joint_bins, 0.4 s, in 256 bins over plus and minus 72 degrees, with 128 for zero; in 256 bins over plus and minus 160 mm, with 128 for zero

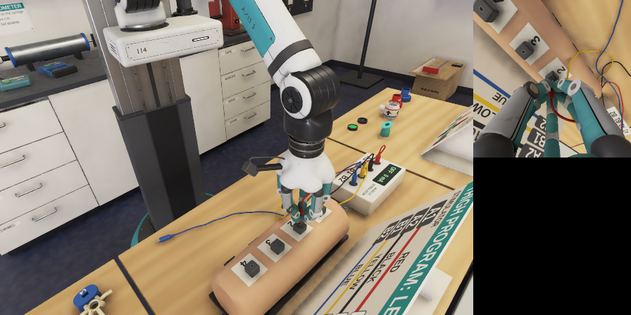R joints -5 63 69 1 46 -92, 725 58 155, 3 1 -100, -11 99 1, 7, tips 0 -13 150, 12 -2 147, 7 9 147, -6 8 147, -12 -3 147. Torso joints 861. Base. Camera 1012 -244 581, -71 40 -58, 52 85 -6

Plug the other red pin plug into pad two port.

128 129 128 128 128 128 0 128 127 127 128 128 128 128 128 128 128 128 128 128 128 128 128 128 128 128
